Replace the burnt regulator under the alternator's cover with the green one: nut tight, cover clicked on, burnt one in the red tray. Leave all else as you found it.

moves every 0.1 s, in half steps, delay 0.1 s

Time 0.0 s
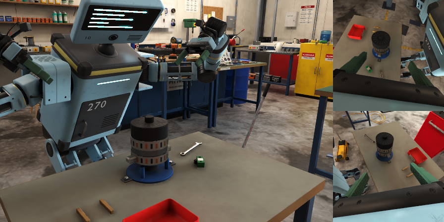C516 R415534460576565509532475409110e335564449 L523527523443566451440507579110e554544606

hold
R500496500 L500494500
R498484502e509490495 L498482502e499494490
R498468502e513478491 L498466502e495484487
R498456500498500498500e511464493 L498454500498500498500e493468489
R498446500e507452493 L500446500e493460487
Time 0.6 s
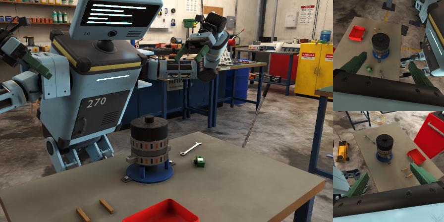C516 R415528461576564509532474409110e337559447 L522520523443566451440508579110e554540604

R498446502e505450492 L498446502e493458489
R500456502e504458496 L500456502e492462495
R500462500e502464500 L500462502e492464499
R500460500e502462502 L500458500e490460499
R498458500e502460502 L498456500e488456501
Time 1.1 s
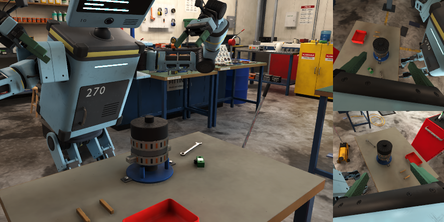C516 R415516461576564509532474409110e337549446 L522508524443566451440508579110e552531602

R498456500e500460504 L498456500e488454503
R500460500e499462506 L500460500e485456504
R500460500e499460506 L502462500e483456504
R502466498e499464508 L502468498e481460506
R502480496e503478510 L504484496e479470508
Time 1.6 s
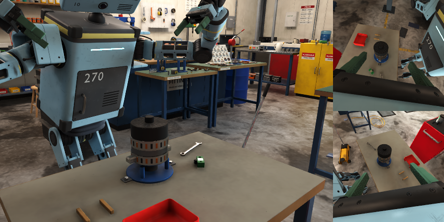C516 R415504461576564509533474409110e337536448 L522495524443566450440508579110e547516603

R505496494502502502500e505492507 L505500494502500502500e486488502
Re504498500 L504506496e496502500
hold
hold
hold
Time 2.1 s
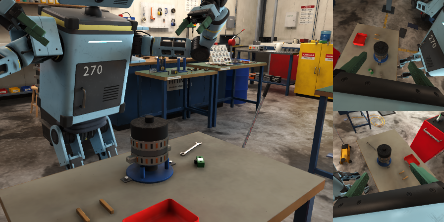C516 R415503460576565509532475409110e338535448 L523496523443566451440507580110e546515603

L498498500
B506496498
B519489493
B530481489
B535479487
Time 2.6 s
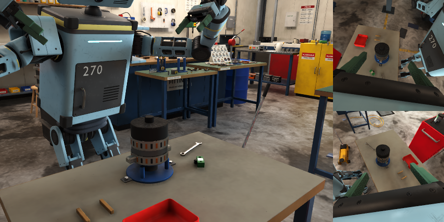C516 R415502457576565507531474408110e338535446 L523495518442565451441507580110e547515599

B530482489
B516490494
hold
hold
hold
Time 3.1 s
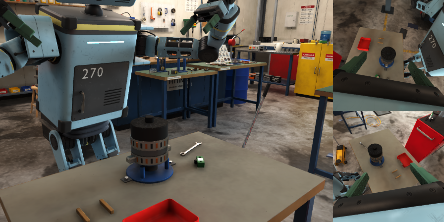C516 R416503445576565506529475408110e339535435 L526495503441566453443507582110e552515582

hold
hold
hold
hold
hold
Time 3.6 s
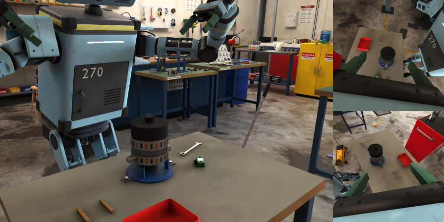C516 R416503444576565506529475408110e339535435 L526496503441566453443507582110e552515582

hold
R512508481512506497500 L493522489510492497496
R524516462529512495496 L484546482521484494489
R537526444545518495500 L473572471531474491500
R548534429555522496497 L466592464537464490492
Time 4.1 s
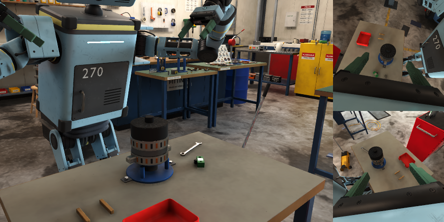C516 R421506437578561512521492402106e339538436 L523505499449574457434498575099e552516581

R559544424561522499500 L460602463538456486500
R566550429560524503497 L456604465536452484490
R573556440555522508500 L449602468528450481500
R578562450551520512497e514476481 L445600474522446480489
R578568465547520515500e545498473 L438590477512444483500
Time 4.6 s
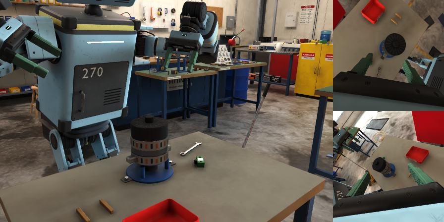C516 R439520420579554528501544410097e341536434 L510533490480591465407493537070e550517572

R581570475540518521497e564516469 L432582480502442486490
R586572490533516528500e578518469 L425572486491444491500
R586570502524516533495 L423556489482448496495
R585572512514520540500 L432538494480460500500
R581580517505524547494 L450526498484472502500
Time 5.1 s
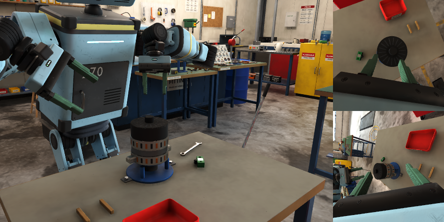C516 R459537418570564533477564427089e357539427 L493550486505589455400502493055e546521562

R560576519484530555500 L474510499490484503500
R533572514463536558494
R494556501448538551500
R463540492443536538500
R453524487451528525500
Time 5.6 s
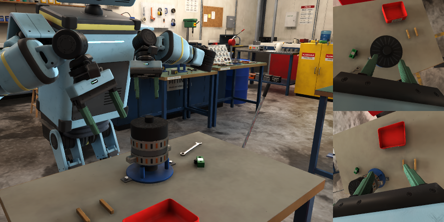C516 R467556420534593487429516431077e377537422 L488552486508586450401500483055e543525557

R463514488464518514500 L498500500
R479508492481510508500
R492504497494504503497
R498500500498500502497
hold
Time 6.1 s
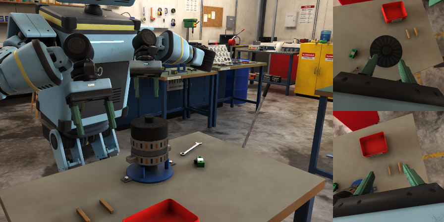C516 R461559419526591468423500437074e376536422 L488552486508586450401500483055e543525557

hold
hold
R502500500 L505518491
L510536481
L511548475
L511548471
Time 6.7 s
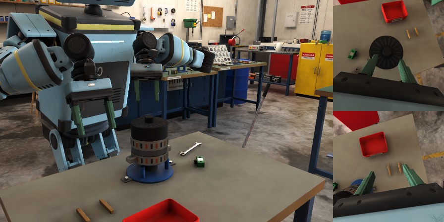C516 R461559419525591468423499436074e376536422 L489557483508587451401500483055e542529558

L507544473
L504540478
L504534482
L504528484
L501514490
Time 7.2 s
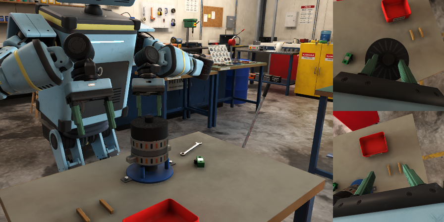C516 R462558419526591468423500436074e376536422 L491568477508587451401500483055e541534557

hold
L500500500
L500500502500500500460
L500500502500500500460
L500500500500500500460
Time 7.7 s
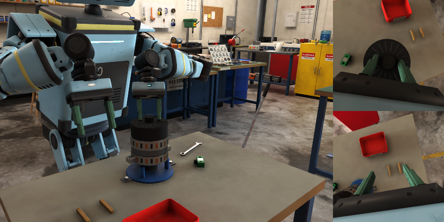C516 R462558419526591468423500436074e376536422 L491569476508586450401500483045e540535557

L502500500500500498468
hold
hold
L502490500
L502480500
L502470500
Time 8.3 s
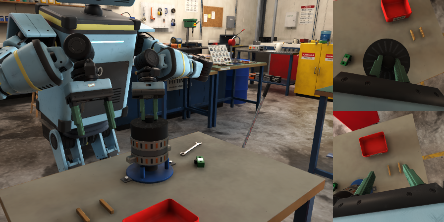C516 R462559418525591468423500436074e376536422 L491569476508587451401500484031e540535557

L502464500500498500500
L500472500
L500466498
L500458500
L500458502
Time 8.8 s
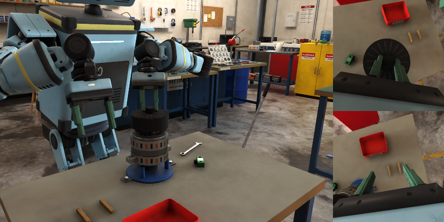C516 R462559419525591468423500436074e376536422 L491559476509587451401500483031e541529555

L500472500
L500490500
hold
hold
L521494490500498500500
L547492477500494500500
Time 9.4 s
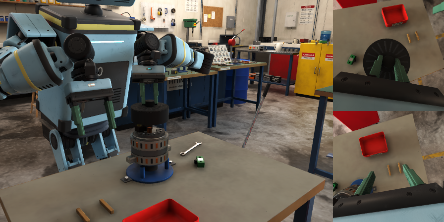C516 R462558419526591468423500436074e376536422 L491555476509587451401500483031e541527554

R500500500 L574492464500488500500
L593494456500484500500
L602506453500484500500
L604520451500484500500
L602540453500484500500
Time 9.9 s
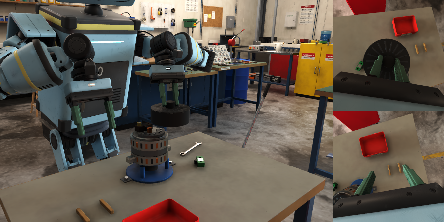C516 R461558419526591468423500436074e376536422 L514555466514587453404500471031e543526557

L598554455500484500500e496514496
L587572459498486500500e493520493
L579584463498488500500
L570592468498488500500
L564598471500490498500
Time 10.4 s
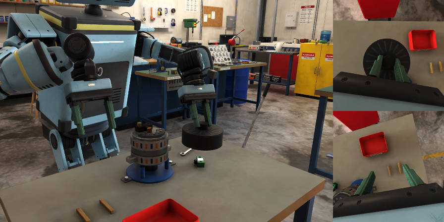C516 R461558419526591468423500436074e376536422 L538572454519587455409499459031e540532554

L560600470500490498500
L558600470498490500500
L547592477498492500500
L534582484
L517560490500498498500
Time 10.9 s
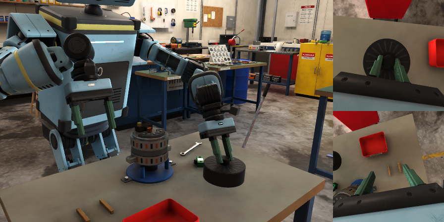C516 R461559419525591468423499436074e376536422 L553597447523587456413499451031e531541547

L505542494
L498522498
L498512500500500500524
hold
hold
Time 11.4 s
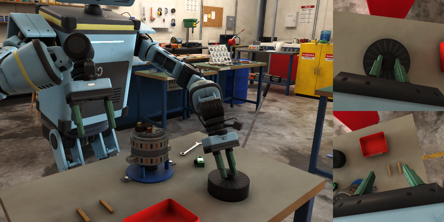C516 R461558419526591468423500436074e376536422 L555605446524587456413500451043e529543545

hold
hold
hold
L499484506
L493458511502504500500
L478434516507524491500
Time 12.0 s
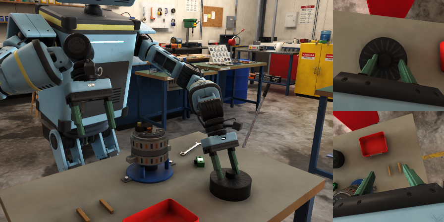C516 R461559419525591468423500436074e376536422 L555603447524587457413500451055e531542547

L461430524516546482496
L449440526525566475500
L441454528532582469494
L437462527534590468500
L437464527532592469500
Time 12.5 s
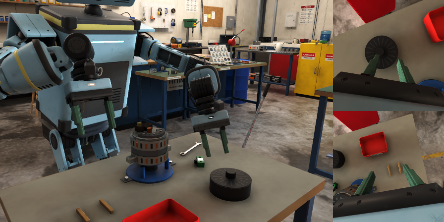C516 R461558419526591468423500436074e376536422 L543587453521590462403525505048e538531551

L438466529529592473500
L438466529529592475495
L437466527529594477500
L437468525527596479497
L437472527526596481500
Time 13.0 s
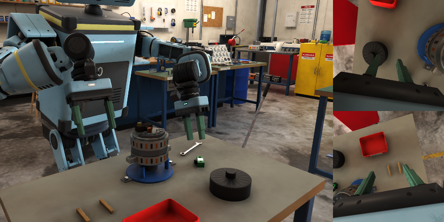C516 R461558419526591468423500436074e376536422 L526577461515595472451532581040e540521550

L438474529524596481500
L439474527522596484500
L439476527522596486495
L439478527521598488500
L439480527519598490497
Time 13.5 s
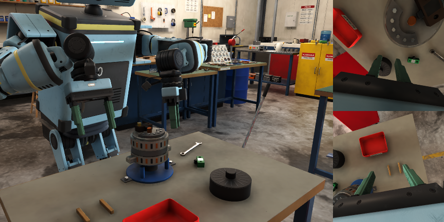C516 R461558419526591468423500436074e376536422 L511571468510598481530515594035e539514547

L439482527519598492500
L439484527517598494500
L439484527515600496500
L439484527514600498495
L441484526514594502500
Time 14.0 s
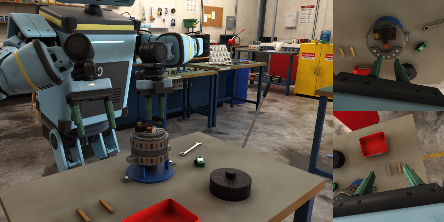C516 R461558419526591468423500436074e376536422 L493566476504600492597498524027e535508542

L447490522512586503500
L462506518508564503500
L477518511504540502500
L489516505502518500500
hold
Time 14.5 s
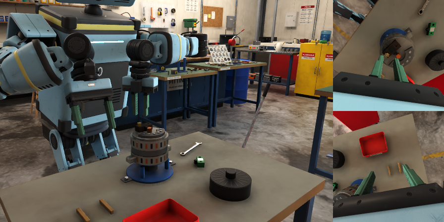C516 R461558419526591468423500436074e376536422 L482567481500600500594500466027e532510539

hold
L500500500
L500502500500500500495
L500516502
L498532502500502498500
L498538502
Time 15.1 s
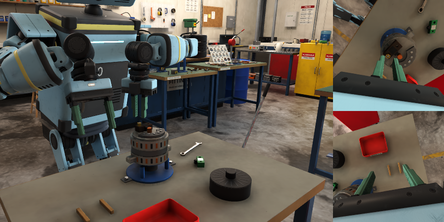C516 R461558419526591468423500436074e376536422 L482569481500600500594500465022e532512539

L498532500500500498500
L500518500
L500506500
hold
L500500500500500500478
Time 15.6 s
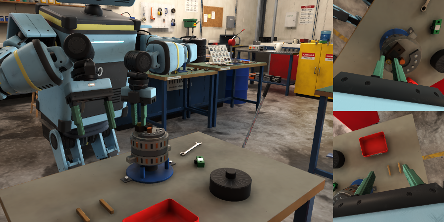C516 R461558419526591468423500436074e376536422 L482575481502600500593499464022e532514538

hold
hold
hold
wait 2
L500500500500454500500
L500500500500408500500
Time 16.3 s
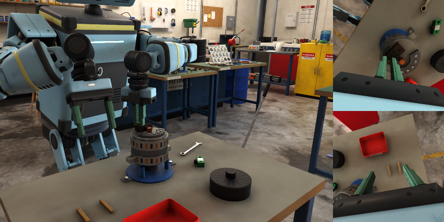C516 R461558419526591468423500436074e376536422 L482575481502600500593499464012e532514538

L500500500500388500500e500498500
L500500500500386500500
L500500500500386500500
L500500500500388500500
L500500500498386500500
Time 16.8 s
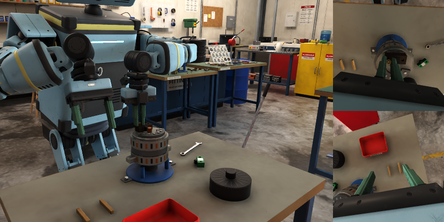C516 R461558419526591468423500436074e376536422 L481575481501600501576498564012e532514538

L502500500498386500500
L502500500500386500500
L502500500500388500500
L502500500500388500500
L502500502500386500500
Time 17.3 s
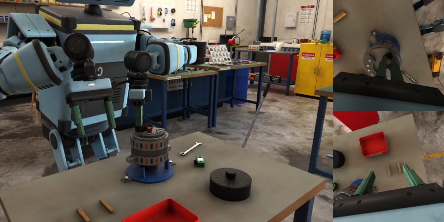C516 R461558419526591468423500436074e376536422 L481575481501600500483500598012e532516538

L502500502500386500500e500498500
L502500502500386500500
L502500502500388500500
L502498502500388500500
L502498502500386500500
